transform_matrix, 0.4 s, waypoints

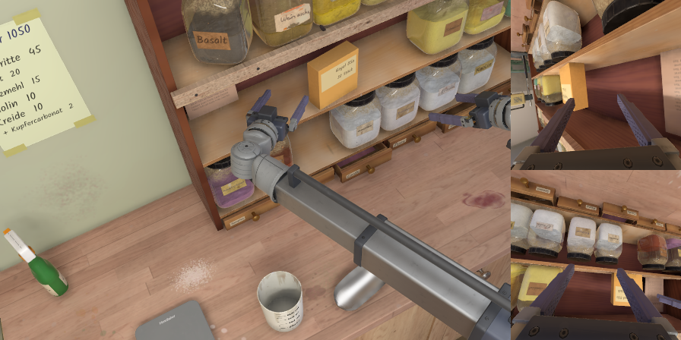R 694 -189 295, 87 0 -50, 0 100 0, 80. L 923 104 366, 53 -83 -20, 84 54 0, 80. Camera 201 598 1184, 56 -30 -77, -59 -79 -13
right matrix: -0.500 -0.001 0.866 0.694 0.001 1.000 0.001 -0.189 -0.866 0.002 -0.500 0.295; gripper: 0.080
left matrix: -0.106 0.843 0.527 0.923 0.170 0.537 -0.826 0.104 -0.980 0.001 -0.200 0.366; gripper: 0.080

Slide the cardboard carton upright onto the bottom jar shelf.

right matrix: -0.500 -0.001 0.866 0.694 0.001 1.000 0.002 -0.189 -0.866 0.002 -0.500 0.295
left matrix: -0.027 0.991 0.135 0.925 0.196 0.138 -0.971 0.000 -0.980 0.000 -0.198 0.367; gripper: 0.062
